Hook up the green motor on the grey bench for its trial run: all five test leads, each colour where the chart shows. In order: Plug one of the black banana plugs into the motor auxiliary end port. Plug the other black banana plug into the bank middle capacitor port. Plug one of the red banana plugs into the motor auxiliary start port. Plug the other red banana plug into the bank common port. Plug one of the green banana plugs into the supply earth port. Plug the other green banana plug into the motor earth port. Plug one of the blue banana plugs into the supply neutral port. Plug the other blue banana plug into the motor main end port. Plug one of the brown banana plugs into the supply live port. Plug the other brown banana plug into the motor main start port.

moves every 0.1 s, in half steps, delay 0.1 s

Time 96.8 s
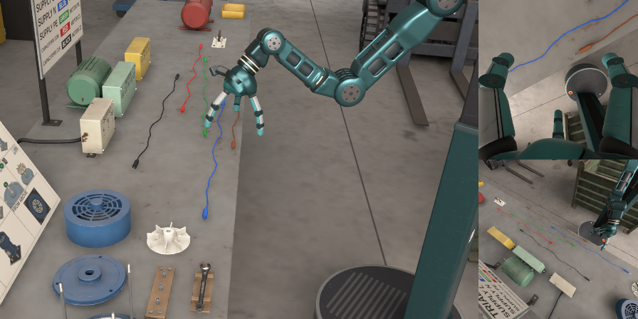C529 R507674609491600503588507547148t500416653i573542653m427542653e584650622

hold
R510500497502498501500t500506500i495497500m505497500
R522498491506496505500t500512500i490494500m510494500
R530498489509490508500t500511500i490494500m510494500
R530498489514486511500t500509500i491495500m509495500
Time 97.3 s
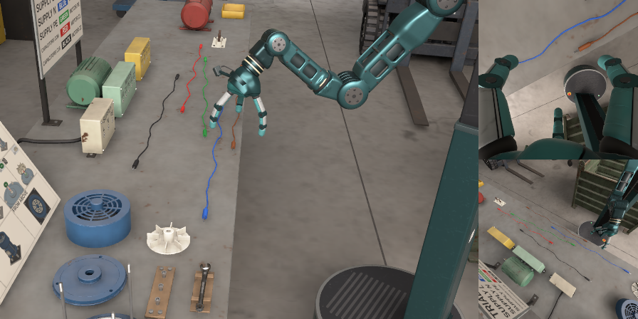C529 R509673608488599505587507549134t500425653i565538653m435538653e587651622

R531498486517482514500t500506500i491495500m509495500
R533498486519480515500t500505500i491495500m509495500
R535498485522478517500t500505500i491495500m509495500
R536498487522478517500t500507500i491495500m509495500
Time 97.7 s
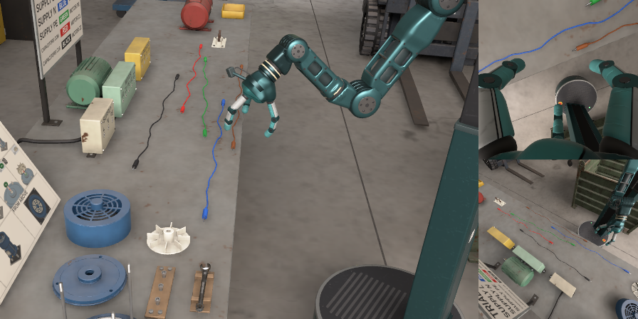C529 R517673605474595517576509564109t500434653i553531653m447531653e598658619

R538500487522478517500t500508500i491495500m509495500
R537500485522478517500t500508500i490494500m510494500
R535500485520478517500t500508500i490494500m510494500
R536500487520478517500t500508500i490494500m510494500
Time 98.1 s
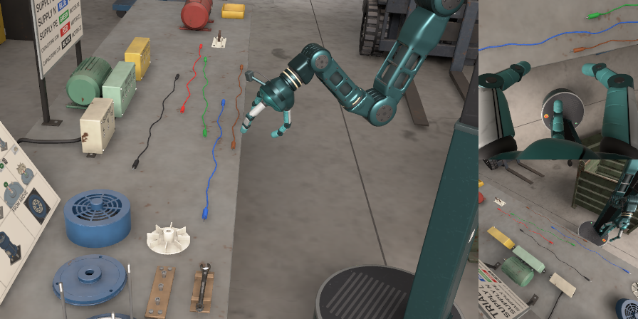C529 R524672603460588526565507576088t500443653i543525653m457525653e607662618

R536500487522478518500t500508500i489494500m511494500
R536498487522478518500t500509500i489494500m511494500
R538498487522478517500t500512500i489494500m511494500
R536500487522478517500t500512500i489493500m511493500
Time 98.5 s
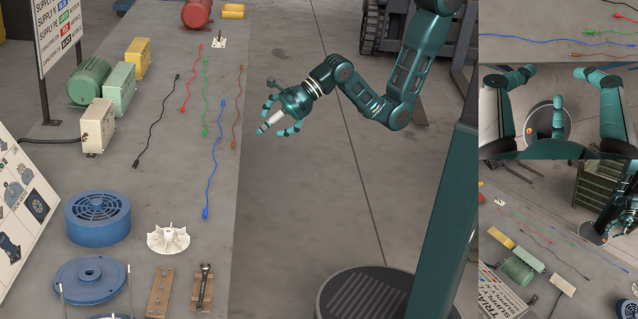C529 R532671600444576531550502586062t500453653i531518653m469518653e620666620

R536500487522478518500t500513500i489493500m511493500
R536500487520478519500t500513499i494497499m506497499
R536500487520478517500t500513499i494497499m506497499
R536500489522478517500t500512500
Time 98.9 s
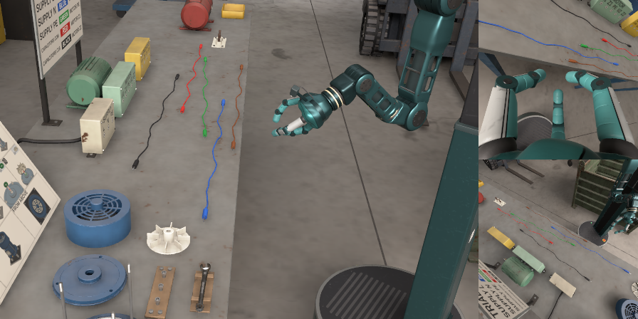C529 R540671597427561531534492594032t500472652i520511652m480511652e635668627

R536500489522478518500t500505498i490494496m510494496
R536500487520478517500t500501500i499499500m501499500
R536500487522478517500t500501500i499500500m501500500
R536500489522478518500t500510497i492496496m508496496
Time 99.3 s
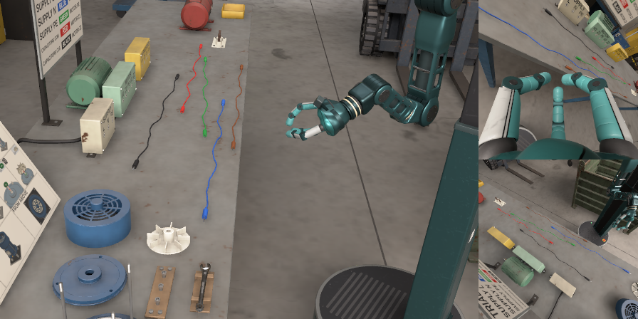C529 R547670594416547528521481596020t500477652i514508651m486508651e643667633

R536500489522476518500t500501500i502501501m498501501
R535500490520478517500t500501500i499500500m501500500
R535500490520478517500t500497502i506504503m494504503
R534502488522478517500
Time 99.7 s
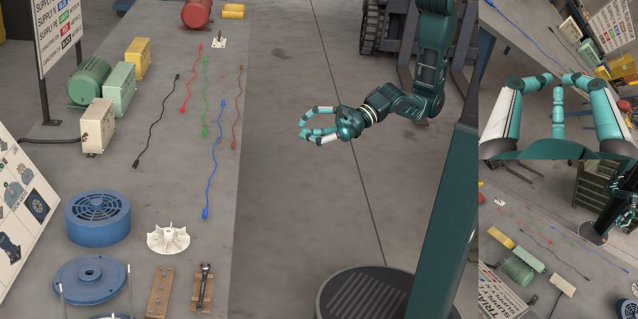C529 R555670592407531519508467594017t500481651i514508651m487508651e651665644

R532502488520480517500
R529500491517480516500
R529498491514484512500
R532498488511490509500
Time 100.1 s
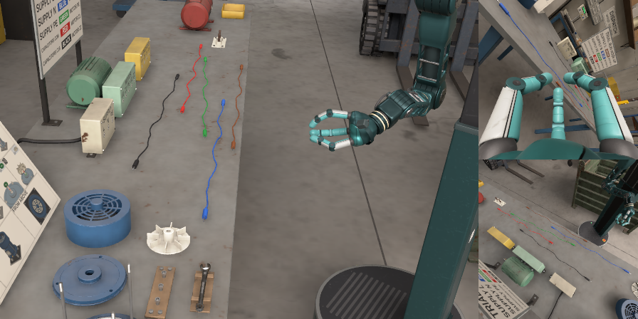C529 R561669589402517507499454589022t500480652i517510652m483510652e655662653

R524500491507494504500
R510500497
hold
hold
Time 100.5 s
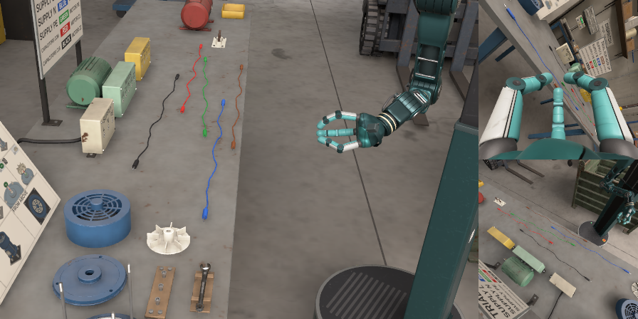C529 R565669587401514504497450587022t500480652i517510652m483510652e653661658

hold
B505500500
B512500500
B520500500
B527500499
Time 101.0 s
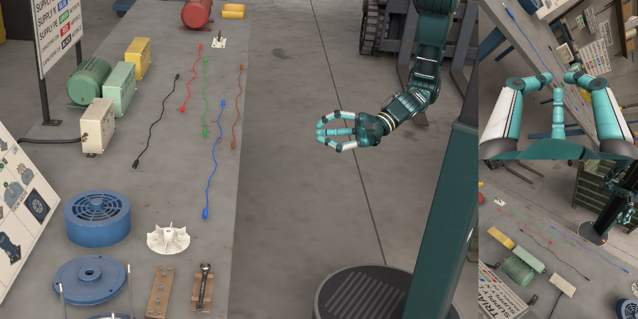C529 R563669589401514504497450587022t500480652i517510652m483510652e649661661

B535500499
B542500499
B549500499
B554500499
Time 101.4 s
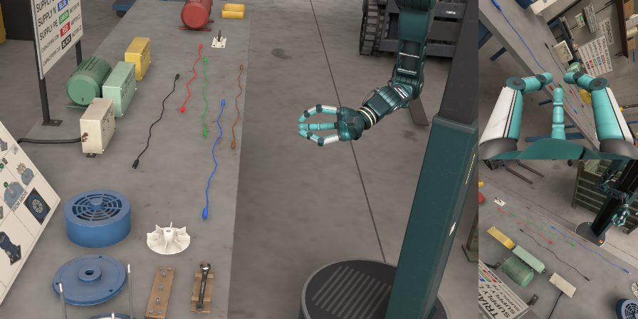C529 R549669599401514505497450587022t500480652i517510652m483510652e635661671

B558500499
B562500499
B566500499
B569500498
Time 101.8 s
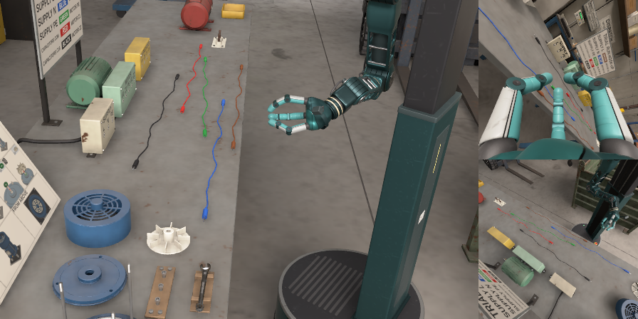C529 R527669614401514505497450587022t500480652i517510652m483510652e612661686

B570500498
B570500498
B569500499
B568500499
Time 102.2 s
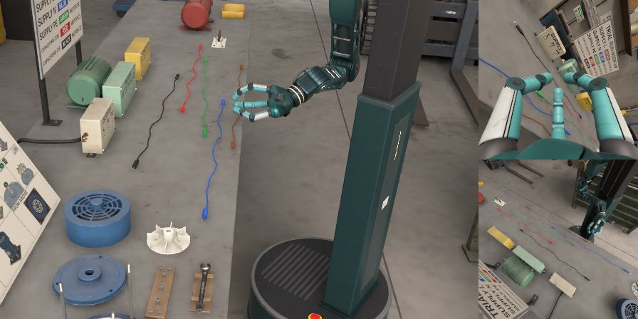C529 R505669630401514505497450587022t500480652i517510652m483510652e594661700

B567500499
B564500498
B560500498
B554500499
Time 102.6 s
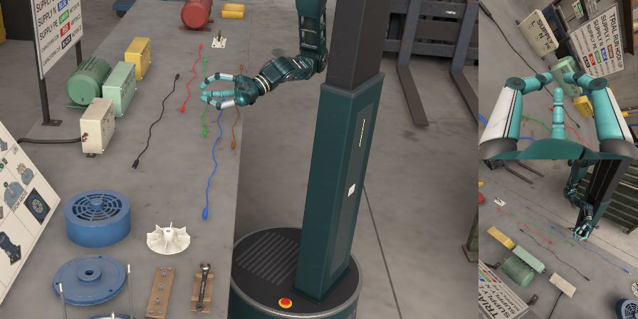C529 R481669648401514506498450587022t500480652i517510652m483510652e570661717

B549500499
B543500499
B537500499
B530500500
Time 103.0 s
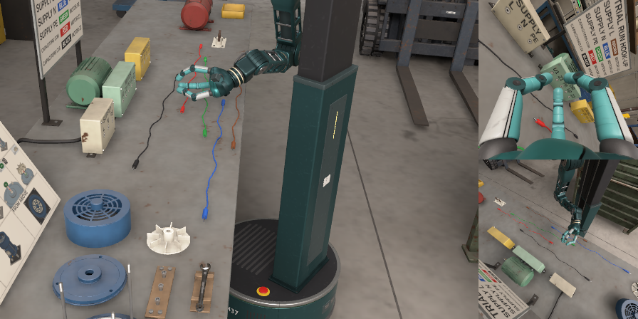C529 R463669661401514506498451587022t500480652i517510652m483510652e552661730

B522500500
B514500500
hold
hold
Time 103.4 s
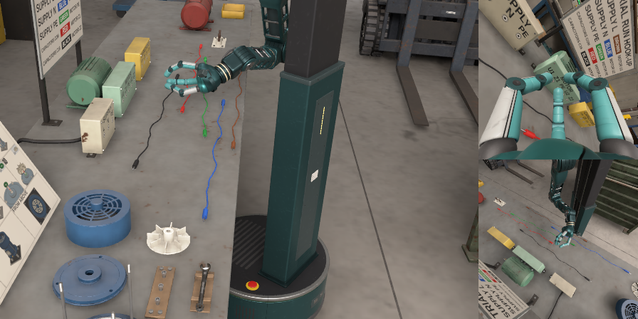C529 R454669667401514506498451587022t500480652i517510652m483510652e543661736

hold
hold
hold
hold
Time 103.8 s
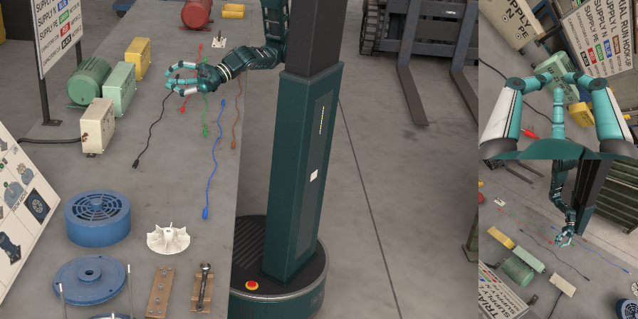C529 R455669667401514506498450587022t500480652i517510652m483510652e543661736

hold
hold
R498504488502494499500
R495508477503490497500
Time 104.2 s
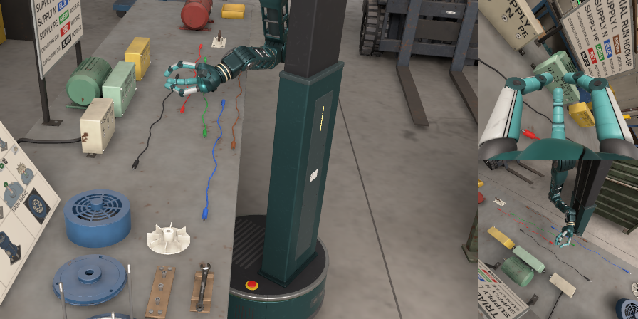C529 R454669667401514506498450587022t500480652i517510652m483510652e543661736

R493510471502484493500
R494510468503478491500
R493510464507474487500
R491512459507470483500
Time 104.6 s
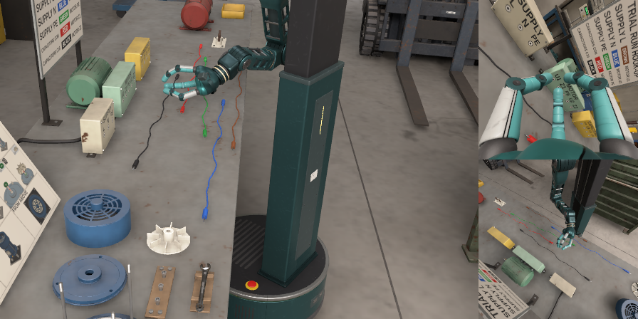C529 R453672660402520493483448584022t500480652i517510652m483510652e545662730

R490512455507468483500
R492512454507468483500
R492514454509466481500
R490514455509466481500
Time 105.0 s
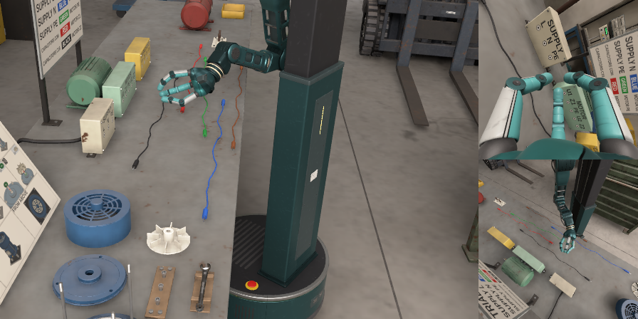C529 R451675649410533472458448574022t500480652i517510652m483510652e542665719

R490512455510468484500
R490512455508468487500
R488514456507468487500
R488514456507468489500
